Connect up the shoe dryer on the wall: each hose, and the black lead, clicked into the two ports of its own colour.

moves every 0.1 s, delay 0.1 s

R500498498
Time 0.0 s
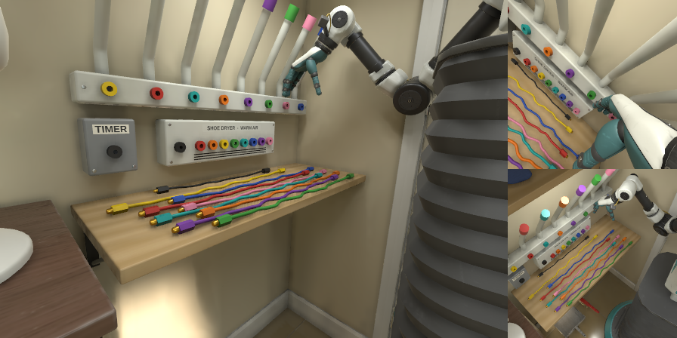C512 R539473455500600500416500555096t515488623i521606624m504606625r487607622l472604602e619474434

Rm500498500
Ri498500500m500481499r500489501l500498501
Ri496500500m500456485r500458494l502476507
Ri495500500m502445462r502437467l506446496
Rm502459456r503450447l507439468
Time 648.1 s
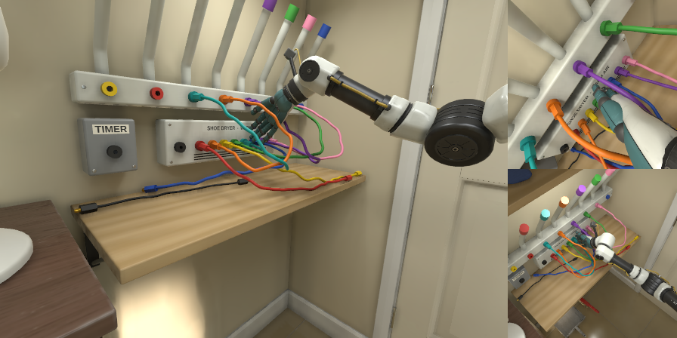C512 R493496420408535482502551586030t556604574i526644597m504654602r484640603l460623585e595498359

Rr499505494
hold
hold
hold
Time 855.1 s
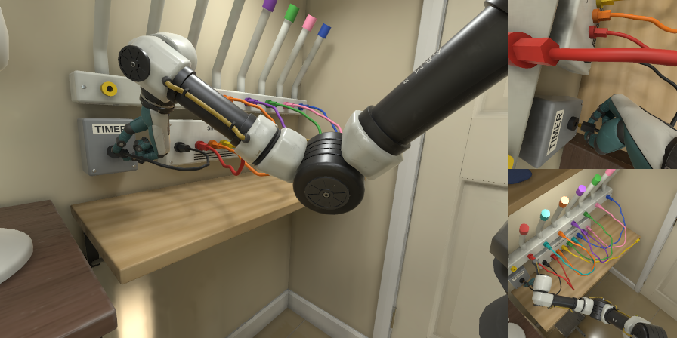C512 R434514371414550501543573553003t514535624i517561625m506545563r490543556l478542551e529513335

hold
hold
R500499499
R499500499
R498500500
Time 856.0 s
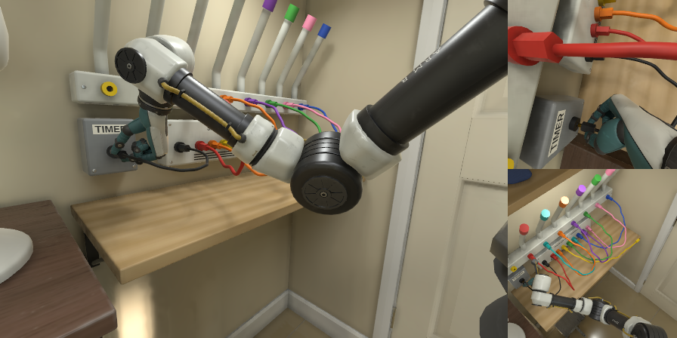C512 R432514372414550501543573553003t514535624i517561625m506545563r490543556l478542551e528513334

R498498502
R498498501
R498498501
hold
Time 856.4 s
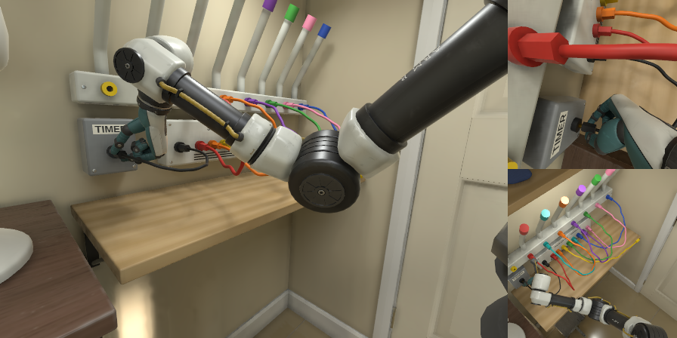C512 R432515372414550501543573553003t512535623i517561625m506545563r490543556l478542551e527512334

hold
hold
R498497500499504500500t506529488i504470486
R497496500498508499500
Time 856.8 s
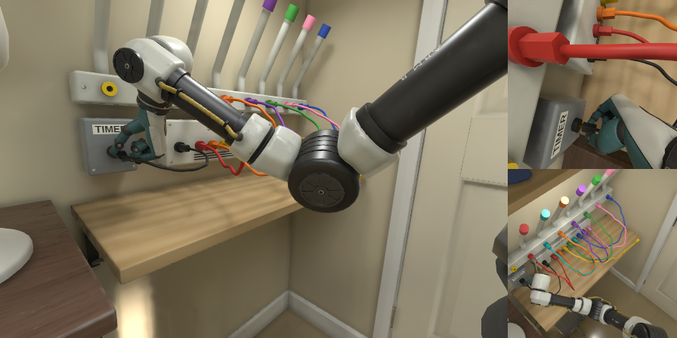C512 R432515373414551503545573551002t511536623i516561625m506545563r490543556l478542551e527512334

R497496499498511498500
R497496499498511497500
R497497500498511497500
R497496501498511497500
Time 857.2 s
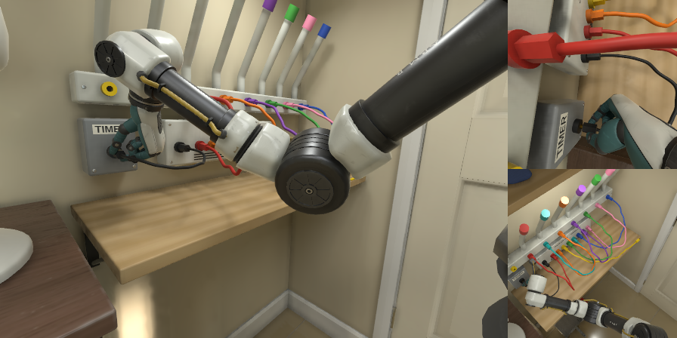C512 R431514372417554512553573543002t510536623i516561625m506545563r490543556l478542551e521511329

hold
R498497501
R499498501500501500500
hold
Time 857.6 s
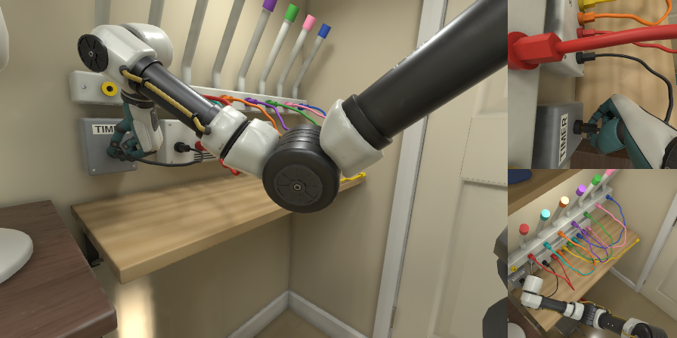C512 R431514373418556516557572539002t509536623i516561625m506545563r490543556l478542551e518510327

hold
R498497502501505500500
R496497502501508500500
R495496503501511500500
R494496504501511499500
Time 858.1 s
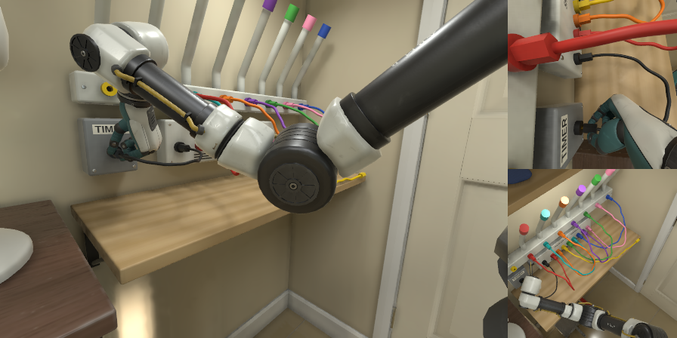C512 R430514373421556524561572534001t507537623i516561625m506545563r490543556l478542551e515509325

R493495505501510499500
R493495506501508499500
R494495506500506500500
hold
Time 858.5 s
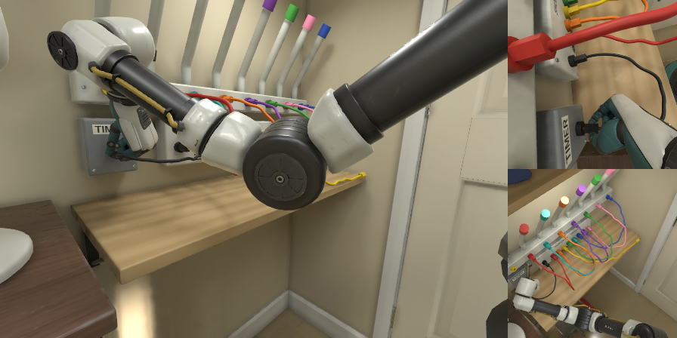C512 R429514373425558530566570528000t505538622i515562626m506545563r490543556l478542551e511507322

R495496506501501501500t512527489i506468485
R495496505
hold
hold
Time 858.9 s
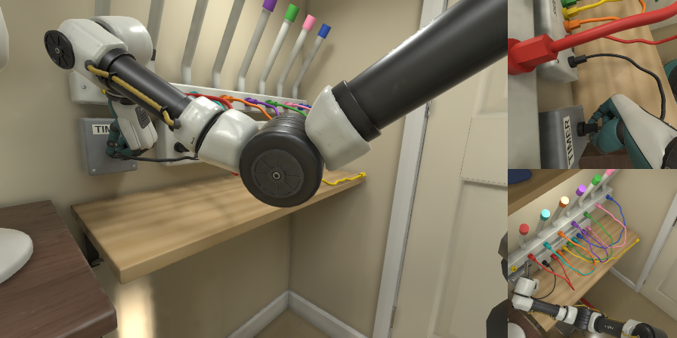C512 R429513374425558531566570527000t505539622i516562626m506545563r490543556l478542551e510506322

hold
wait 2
R495497504500501501500
R494497504500501500500
hold
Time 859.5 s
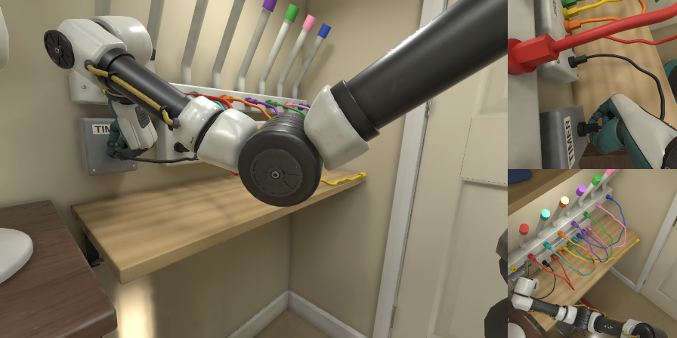C512 R429513374425559531566570527000t505539622i516562626m506545563r490543556l478542551e510506322

R494497504501501501500
hold
hold
R497497502503497503500
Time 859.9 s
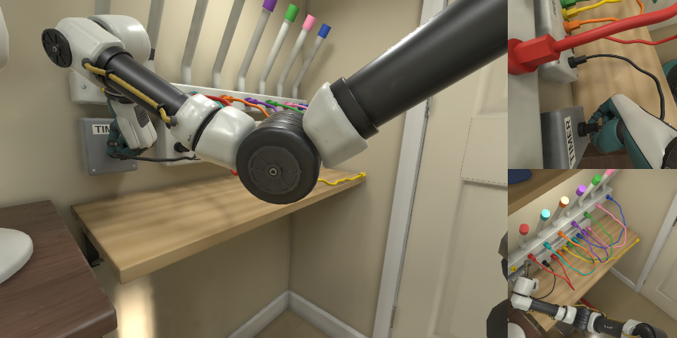C512 R429513374426559531567570526000t504539622i516562626m506545563r490543556l478542551e509505322

R499498501504493505500t513523491i505470487
R501499500505491506500t513522492i505471488
R501499500505492506500t512522492i505472488
R501499499504492505500t511522492i505472489
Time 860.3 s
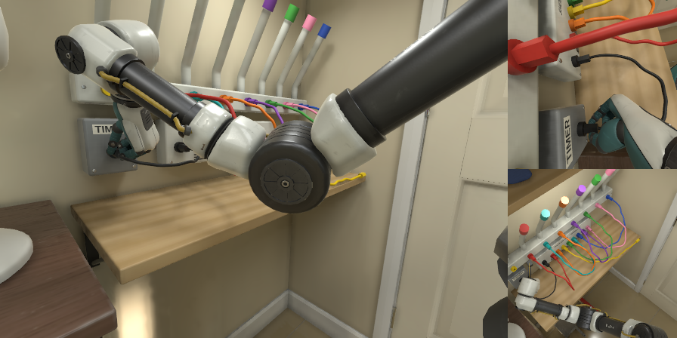C512 R430514374420554527560572535001t506537623i515562626m506545563r490543556l478542551e515510324

R502499498504492505500i505473489
R503499498504492505500
R503498498504492505500
R502498497
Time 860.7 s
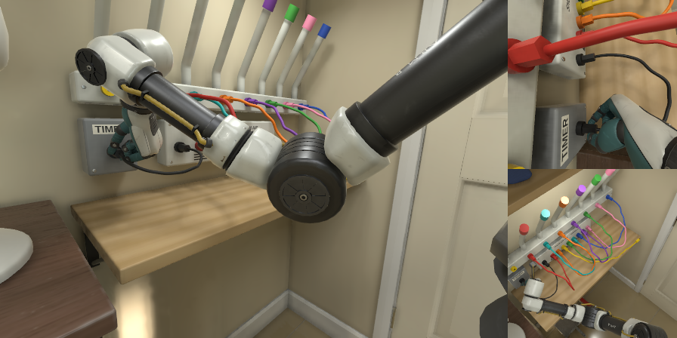C512 R430514374415548521552573546002t509536624i516561626m506545563r490543556l478542551e521513326

R502497497501497502500
hold
Rt507524491i504474490
hold
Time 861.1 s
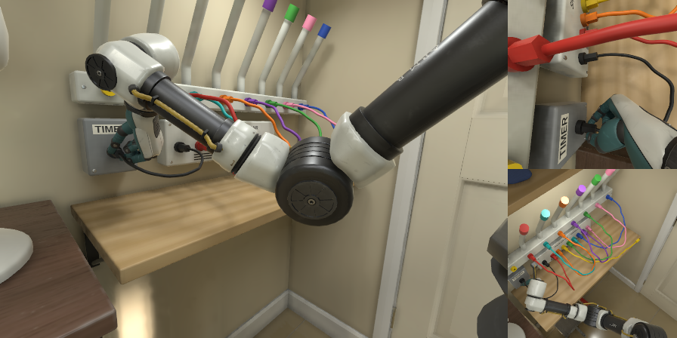C512 R430514373414547520550573546003t510536624i516561626m506545563r490543556l478542551e522514327

R502497498501499501500t507522492i504476490
R503498498502498503500i502476490
R504498498503497503500t506521493i503476491
R505499498503497503500t505521493i504477492
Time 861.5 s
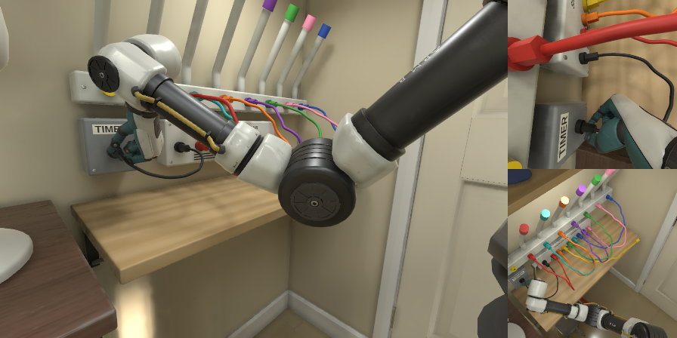C512 R430514373412545519548573549003t512535625i516561626m506545563r490543556l478542551e524515327

R504498498502497502500t505521493i504478492
hold
hold
hold
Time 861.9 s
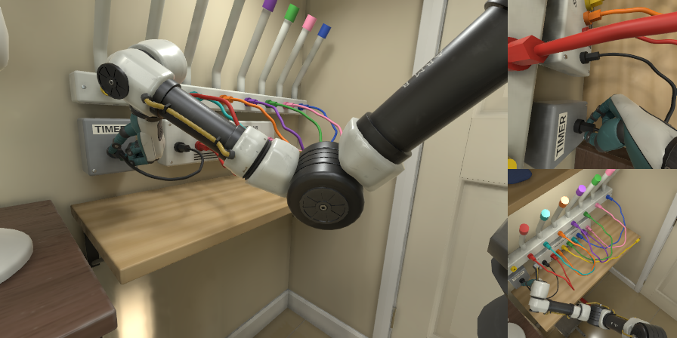C512 R431514373411543517545573551003t514535625i519561627m506545563r490543556l478542551e526516328

hold
R503497498501500501500
R504497498t503521492i500476490
R504498498501499501500
R505498497501499501500
R505499497
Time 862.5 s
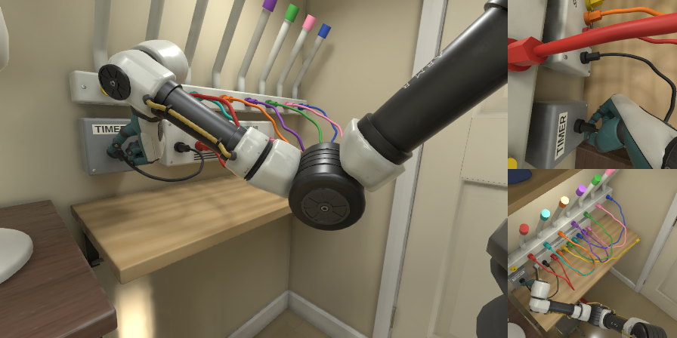C512 R431514373411542517544573552003t514535625i515561626m506545563r490543556l478542551e528516328

hold
hold
R502498499499502498500t503525491i504474490
R500497500497504497500t503527489i504472488
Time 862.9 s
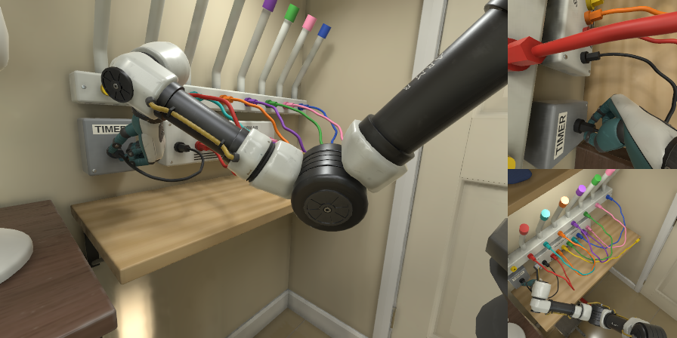C512 R431514373411542517544573552003t514535625i516561627m506545563r490543556l478542551e527516328

R499496501496506496500i504472488
R497496502496506495500t504527489
R496496503496506495500i503471487
R496496503496506496500
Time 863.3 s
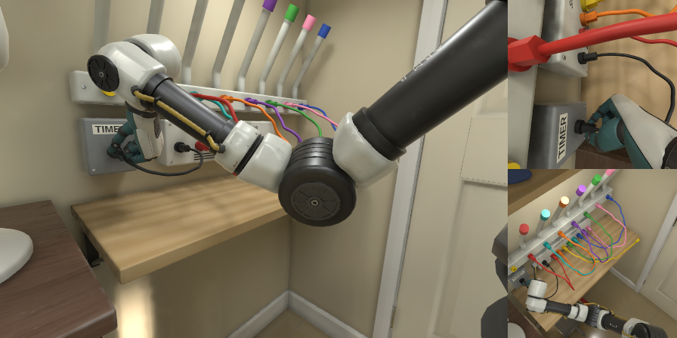C512 R430514373415549520553573544002t511536624i516561627m506545563r490543556l478542551e521513326

hold
hold
R498497502
hold
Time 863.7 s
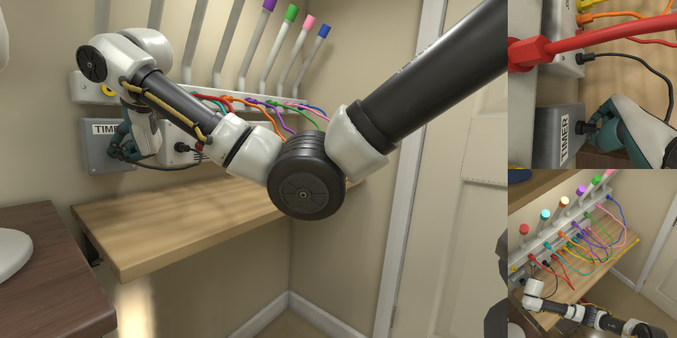C512 R430514373416550522555573541002t510536624i516561627m506545563r490543556l478542551e519512326

hold
R499497501502499501500t508523491i504474489m500499501
R501498500503497502500t507511496i502486494m500499505r500500503l500500502
R502498500503496503500t506496500i500500498m500499508r501497505l501497505
R503497499503497503500t505491500i499505499m500499509r500498505l501496506
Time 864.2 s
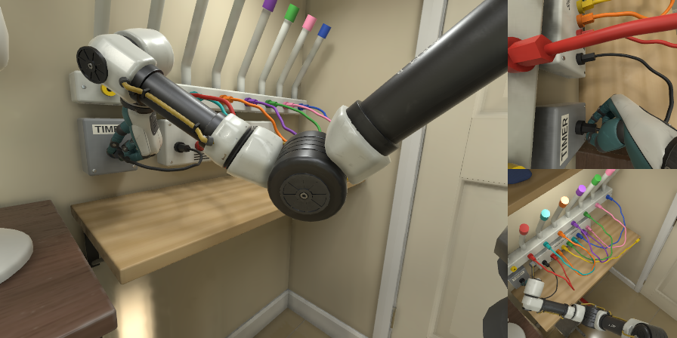C512 R430514373415549521553573544003t510535624i516561626m506544566r490542558l478542552e521513326

R503497499502498503500t505491500i499506499l501498507
Rt503493500i499505500r500500502
Rt500498500i499502500m500500502r500500502l501500504
R501498499r500500502l500500503
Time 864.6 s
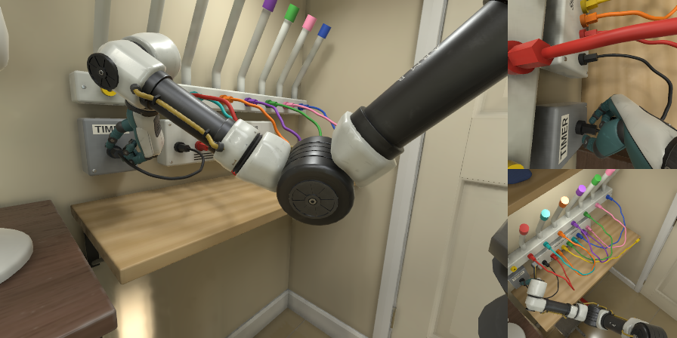C512 R430514373413546520550573546015t516525624i515567625m506543573r490540563l479539560e523514327

R504495501t499501500r500500502
R508492502i500499500r500500502l500501501
R513489502
R517488498501500500500l501500499
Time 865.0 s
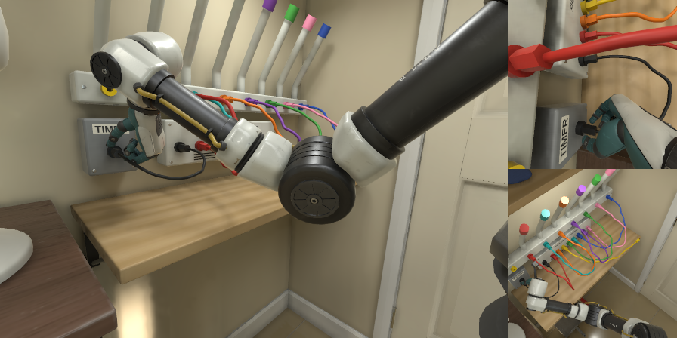C512 R432512374413546520550573546014t515526624i515567625m506543574r490540565l479539562e525514329

R525486487504499501500l500500498
R532485476507498502500
R537485468512496503500
R538487465516494503500
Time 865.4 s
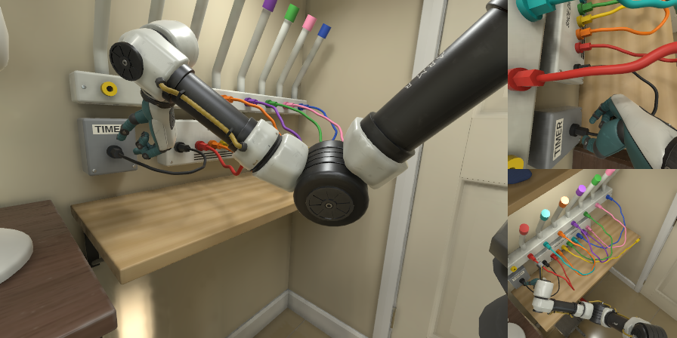C512 R443507367412543521547570553014t515526624i515567625m506543574r490540566l478539560e533519329

R535492466519492502500
R531496468519490500500
R529500471518488497500
R529503473516487495500
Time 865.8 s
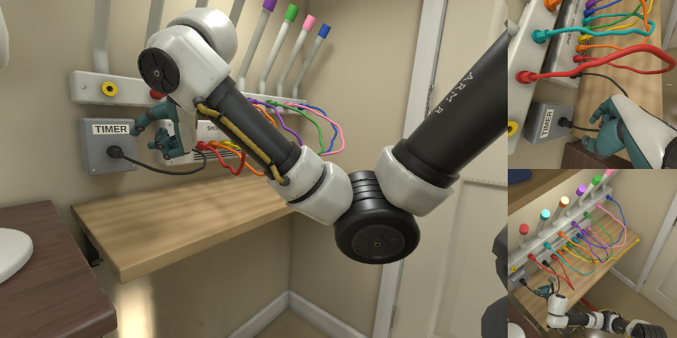C512 R455505355410538520539555573014t515526624i515567625m506543574r490540566l478539560e544529319

R530507476514487492500
R531511478512487489500
R532515481511487486500
R534518485510488484500
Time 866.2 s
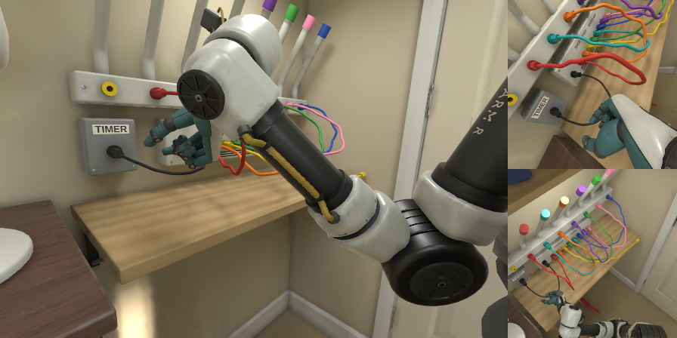C512 R466510347413548511532537587014t515526624i515567625m506543574r490540566l478539560e557533312

R536521489510490483500
R538523493511492483500
R539522499512494483500
R538520504513496483500
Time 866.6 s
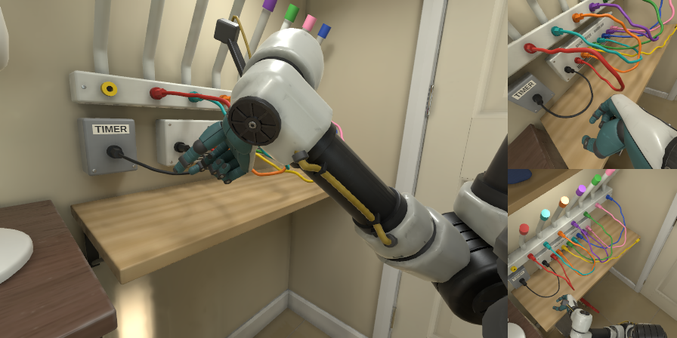C512 R478518344422562509528521594014t515526624i515567625m506543574r490540566l478539560e571534309

R536517510514498484500
R533516513515499485500
R530513516515499486500
R526510515513499487500
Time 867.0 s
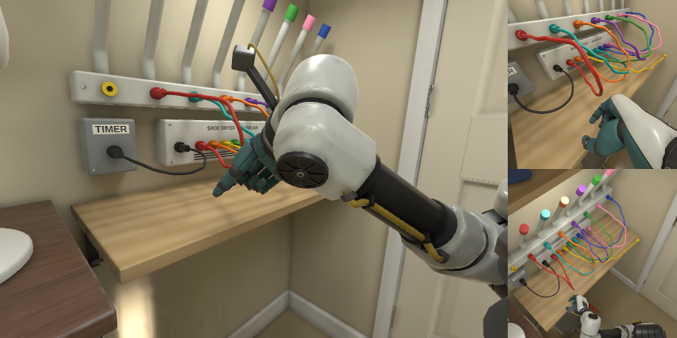C512 R492525348436575519527499596014t515526624i515567625m506543574r490540566l478539560e586531313

R520506512510500490500
R513503508507500493500
R506500504
R502499501502500499500
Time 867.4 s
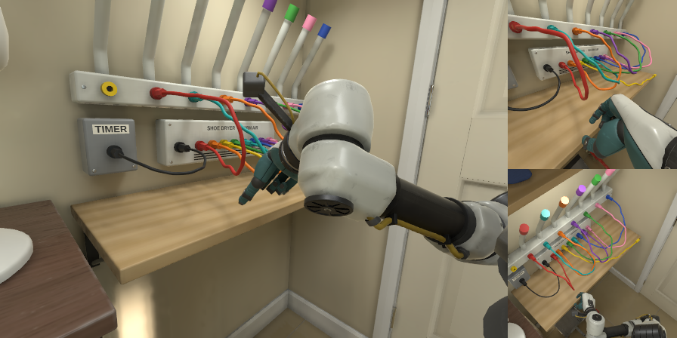C512 R500528353446579528525484595014t515526624i515567625m506543574r490540566l478539560e592527318

R500499499
hold
hold
hold
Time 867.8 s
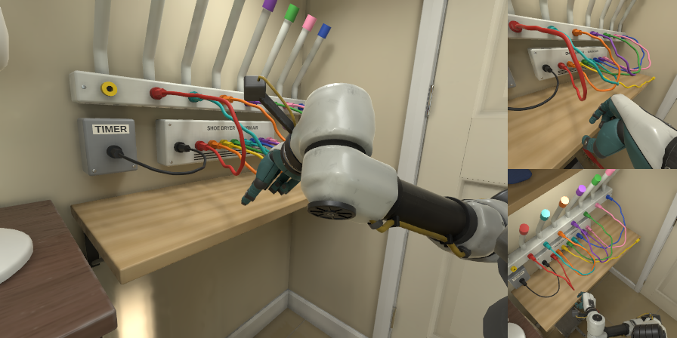C512 R500528353446579529525483595014t515526624i515567625m506543574r490540566l478539560e592527318

hold
R499500498
hold
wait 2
B500500499
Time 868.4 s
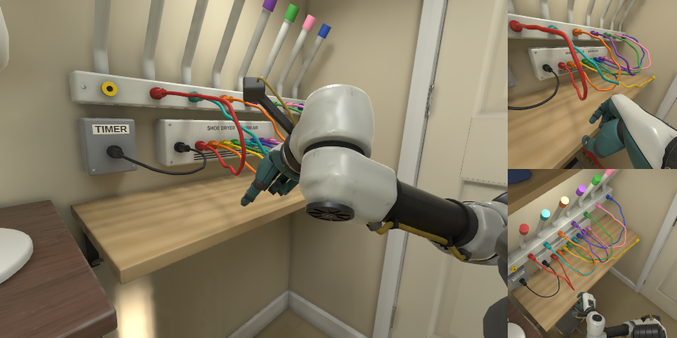C512 R500529353446579529525483595014t515526624i515567625m506543574r490540566l478539560e592528317

B499500492
B497499478
R500498499 B495498461
B494498446
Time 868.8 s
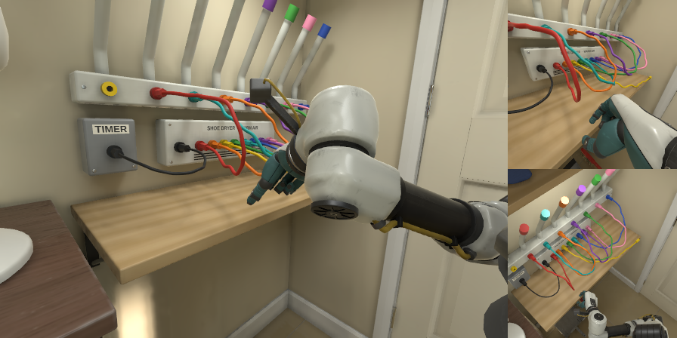C512 R507529357448579532531483594014t515526624i515567625m506543574r490540566l478539560e597528316

B493498435
B492498428
B491497425
B491497427
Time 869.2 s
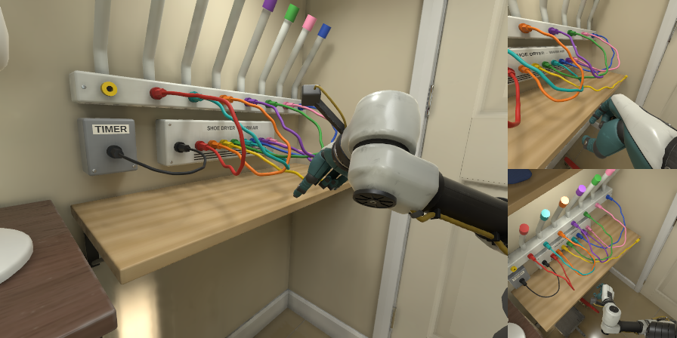C512 R537528370456579542551483585014t515526624i515567625m506543574r490540566l478539560e614528311

B492497433
B494498443
B495499456
B497499472
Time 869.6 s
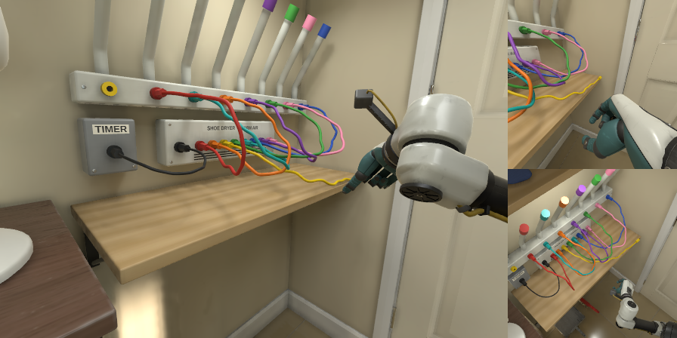C512 R559528374462579548563483576014t515526624i515567625m506543574r490540566l478539560e628528304

B498500488
hold
hold
hold
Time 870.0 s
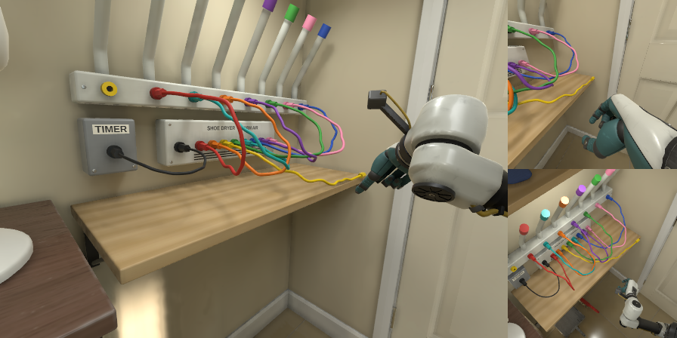C512 R561528374463579549563483575014t515526624i515567625m506543574r490540566l478539560e630528303

hold
hold
R500498502500499498500
R500498505500497496500
R501500511499495491500
